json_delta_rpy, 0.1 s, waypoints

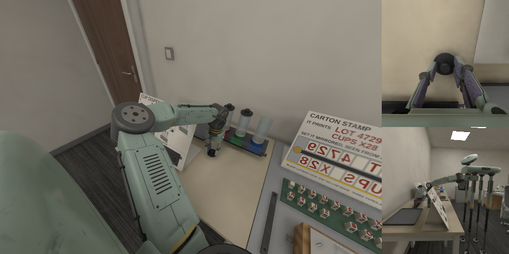R 684 234 32, 0 0 -100, -1 100 0, 38. Base. Head 36 38. Camera 226 51 572, 64 46 -62, 59 -81 0

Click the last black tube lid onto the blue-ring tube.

{"arm": {"position": {"x": 0.0, "y": 0.1, "z": 0.1}, "rotation": {"roll": 0.1, "pitch": 0.0, "yaw": -0.4}, "grip": 0.11}, "base": {"forward": -0.2, "left": -0.6, "turn_left": 0.0}, "head": {"pan": -0.4, "tilt": 0.1}}
